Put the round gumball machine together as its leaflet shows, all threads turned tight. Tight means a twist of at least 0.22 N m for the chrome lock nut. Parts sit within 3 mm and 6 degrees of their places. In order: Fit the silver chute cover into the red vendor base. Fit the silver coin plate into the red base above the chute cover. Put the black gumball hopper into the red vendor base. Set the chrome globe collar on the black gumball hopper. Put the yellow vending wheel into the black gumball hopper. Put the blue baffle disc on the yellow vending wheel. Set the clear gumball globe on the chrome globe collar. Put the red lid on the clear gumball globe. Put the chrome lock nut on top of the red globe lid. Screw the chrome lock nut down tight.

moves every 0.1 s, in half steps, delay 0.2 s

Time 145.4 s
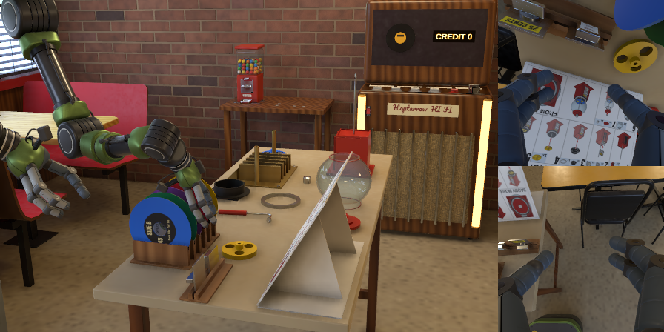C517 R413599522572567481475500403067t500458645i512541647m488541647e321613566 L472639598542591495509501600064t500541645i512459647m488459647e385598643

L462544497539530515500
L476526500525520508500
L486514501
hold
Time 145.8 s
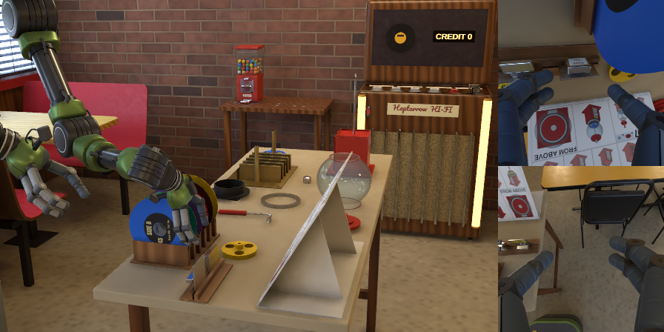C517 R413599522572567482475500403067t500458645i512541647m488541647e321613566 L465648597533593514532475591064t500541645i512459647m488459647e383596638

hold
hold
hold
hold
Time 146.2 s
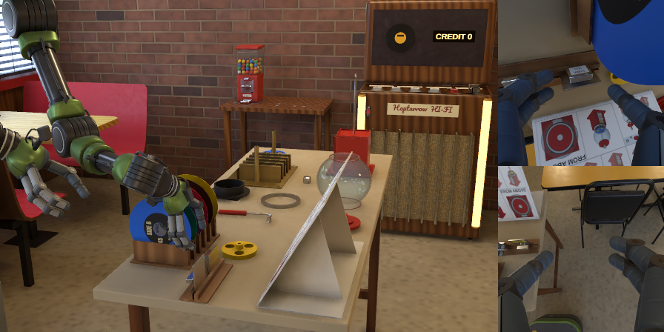C517 R413599522572567482475500403067t500458645i512541647m488541647e321613566 L463650597532593518537470588064t500541645i512459647m488459647e383596637

hold
R500498506 L500498504
hold
hold
R498498504
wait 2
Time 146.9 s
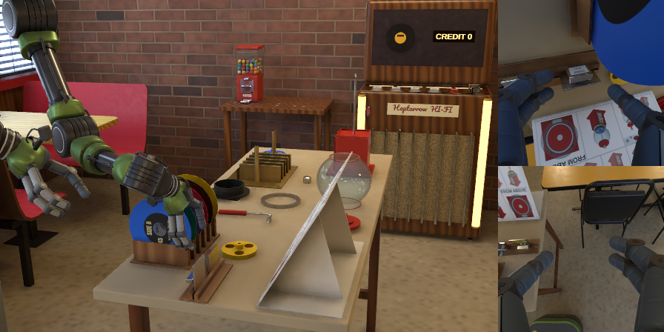C517 R413599523572567481475500403067t500458645i512541647m488541647e321613566 L463650597532593518537470588064t500541645i512459647m488459647e383596637

L504512506502502502500
L511528509502506502500
L517544511504510502500
L519554513504510502500
L521558514502508502500
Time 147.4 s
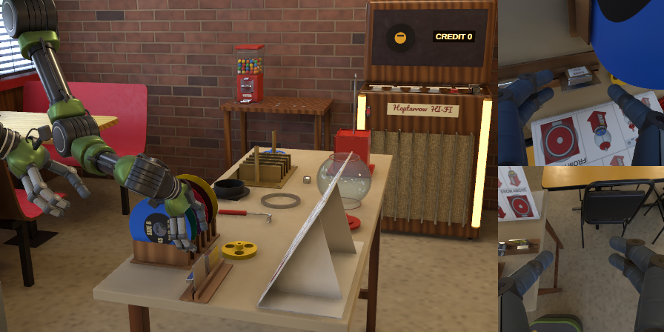C517 R413599523572567482475500403067t500458645i512541647m488541647e321613567 L464653598532593518538470587064t500541645i512459647m488459647e383596637

L519556515502506502500
L517550513500504500500
L515542511
L509530507
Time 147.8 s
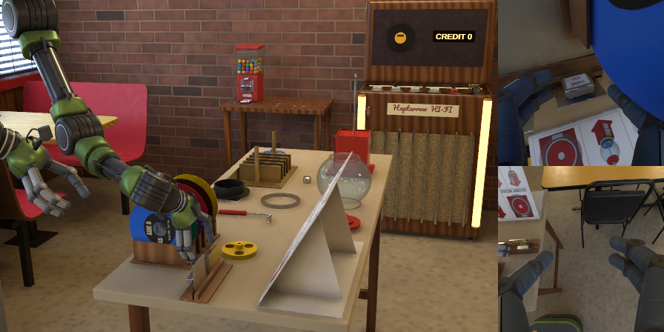C517 R413599523572567482475500403067t500458645i512541647m488541647e321613567 L468661600531593519542469585064t500541645i512459647m488459647e386594637

hold
L500504504
hold
hold
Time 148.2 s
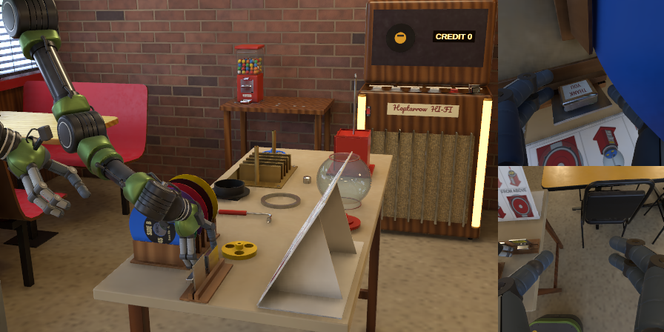C517 R413599523572567482475500403067t500458645i512541647m488541647e321613567 L469666600532593518543469585064t500541645i512459647m488460647e388592635

hold
Lt500496500i500504500m500504500
Lt500488500i500512500m500512500
Lt500488500
Lt500488500i500512500m500512500
Lt500498499i500502499m500502499
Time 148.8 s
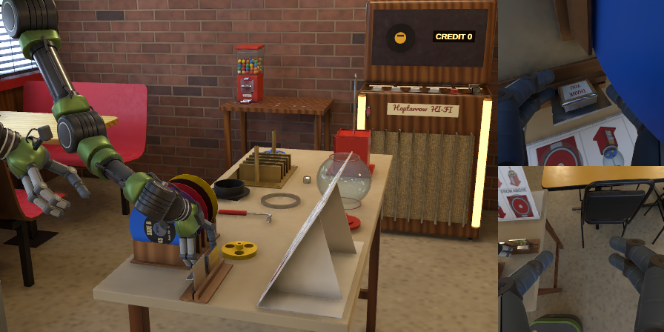C517 R413599523572567482475500403067t500458645i512541647m488541647e321613567 L469666601532593518543469585057t500537646i512463647m488463647e388593636

Lt500493497i500505498m500506498
Lt500484494i500510496m500513496
Lt500479493i500514496m500518496
Lt500482494m500518495
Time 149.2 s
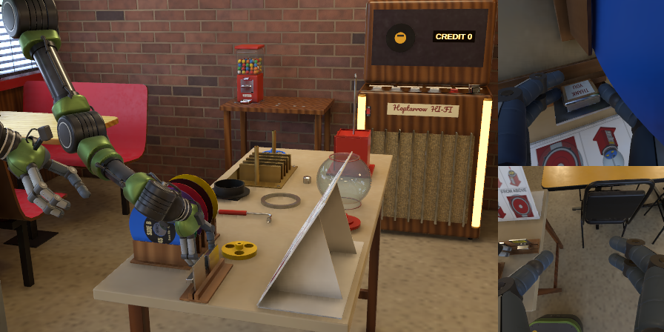C517 R413599523572567482475500403067t500458645i512541647m488541647e321613567 L469666601532593518543469585041t500529645i512472646m488469646e388592636

Lt500481494i500510498m500523494
Lt500481494m500524493
Lm500525493
hold
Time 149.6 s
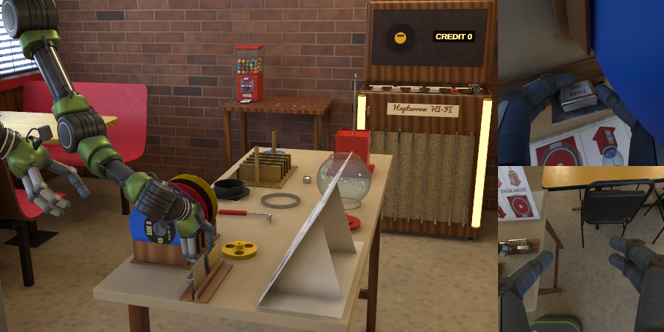C517 R413599523572567482475500403067t500458645i512541647m488541647e321613567 L469666601532593518543469585030t500524643i512486642m488468646e388593636

hold
L498490500
L496480500
L496468500
L496456500i500502500m500528492
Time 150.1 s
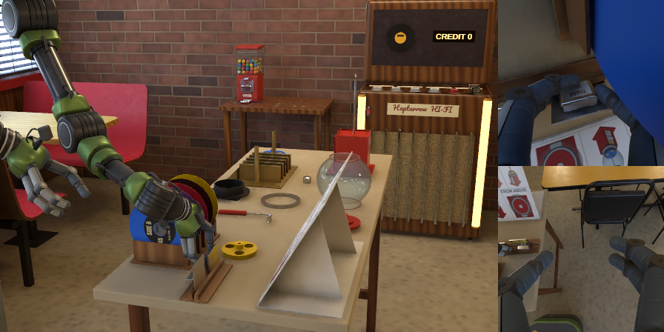C517 R413599523572567482475500403067t500458645i512541647m488541647e321613567 L469666601532593518543469585027t500524643i512490642m488468647e388593636

L494446500
L494436500
L494436500
L496442500t500484495m500529491
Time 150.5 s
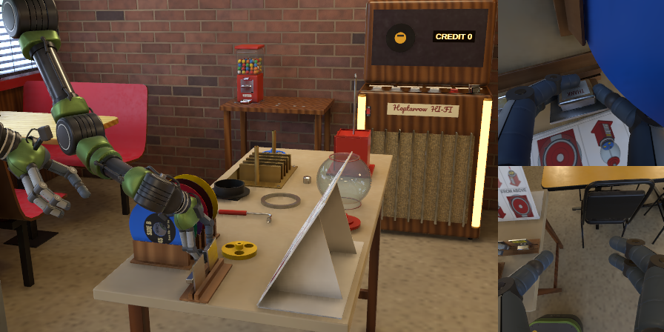C517 R413599523572567482475500403067t500458645i512541647m488541647e321613567 L469661600532593518543469585026t500522643i512491642m488467647e386594637

L496460500t500485496i500499501
hold
Lt500486496i500498501m500528492
Lt500487496m500524494
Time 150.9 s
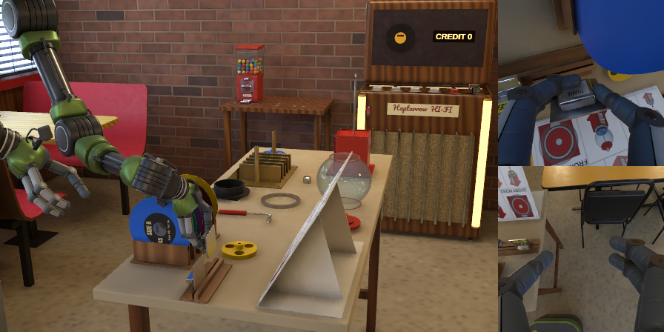C517 R413599523572567482475500403067t500458645i512541647m488541647e321613567 L468652600532593518543469585026t500522644i512491642m488467647e385596638

Lt500488496i500497500m500523494
Lt500489497i500497501m500522495
R500500506 L500494504t500490498i500497501m500525494
R507512518 L505476508t500489497i500499500m500525493
R518526533502502502500 L509454513m500525493
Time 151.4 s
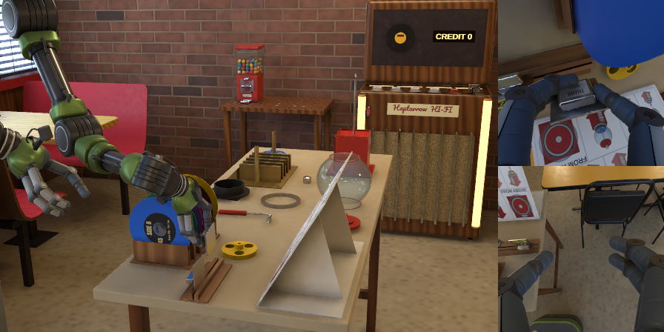C517 R413599523572567482475500403067t500458645i512541647m488541647e321613567 L468651600532593518543469585028t500523644i512488643m488467647e385596638

R530544550504504504500 L514426523500498500500t500486496i500501500m500525493
R539556561504506504500 L516408533
R543562571506506504500 L515400543t500487496
R546564573506506504500 L512402551t500488497i500499500m500523494
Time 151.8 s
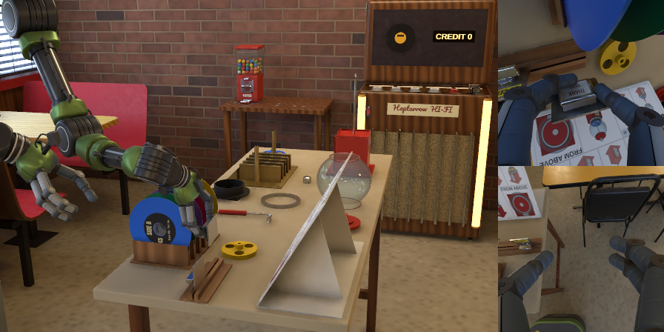C517 R416604527571568482474501404067t500458645i512541647m488541647e319614569 L470644602532593518543469585028t500523645i512488643m488468647e385596639

R546566575506504504500 L505408562502500500500t500489497m500521494
R546566575506504504500 L498416574502502500500m500521495
R546568575504504504500 L490428585t500490498i500499501m500523494
R548566573504506504500 L485436591500504500500
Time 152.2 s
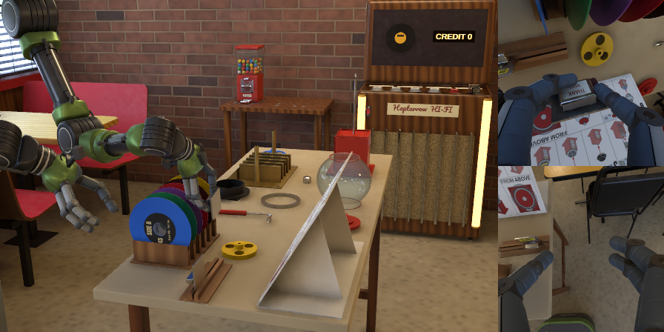C517 R423614538569570482471504404067t500458645i512541647m488541647e315614573 L472629609532593519543469585029t500524645i512487643m488467647e385597642

R546566573506506504500 L481444596500504500500t500489497
R548566573506506504500 L477448596500506498500
R546566575506506504500 L475448596500506498500t500490497i500499500m500518495
R548566573506506504500 L475448596t500491497i500498500
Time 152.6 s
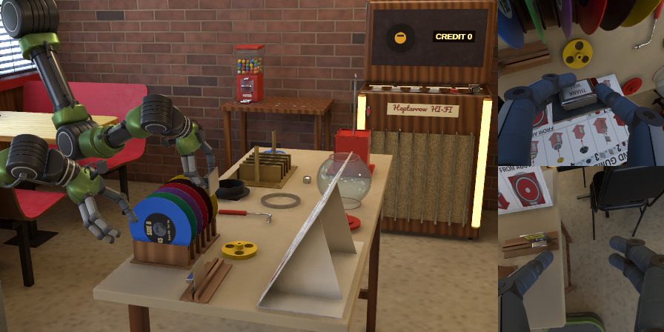C517 R431625549566572481468506406067t500458645i512541647m488541647e313614575 L469619623532593518544469584030t500524645i512486644m488468647e382602649

R546566573506504504500 L475446596t500492498m500517496
R548566573506504504500 L475448596m500520495
R546568573506504504500 L475448596t500490497i500501500m500521494
R546568573506506504500 L475450598500498500500t500488497m500522494
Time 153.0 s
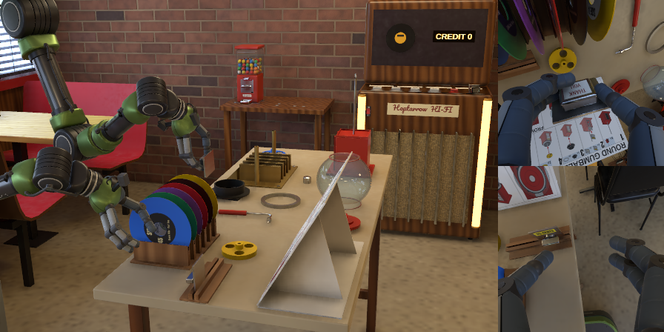C517 R438635561564575482464508407067t500458645i512541647m488541647e314614574 L466611637533593517546469583031t500525645i512485644m488468647e378606657

R546566573506506504500 L473452600500496500500
R546564573506506504500 L473456600500494500500
R541558565506504504500 L475462592502494500500t500489497m500521494
R534548554 L478470578m500519495
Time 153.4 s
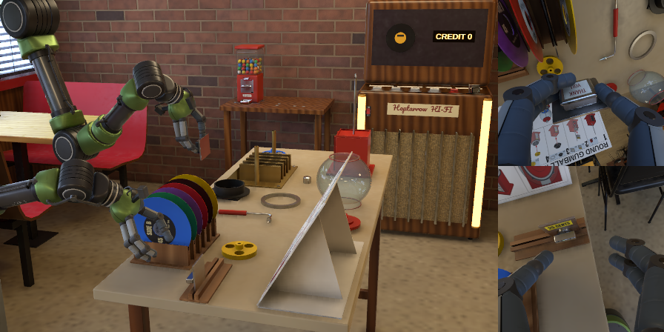C517 R445646572562577482461510408067t500458645i512541647m488541647e318614574 L462604652533593517546469583030t500524645i512486644m488468647e375608663

R521532537502502502500 L484480551502496500500t500490497i500499500
R511518519 Lm500520494
R503506508 L493494511
hold
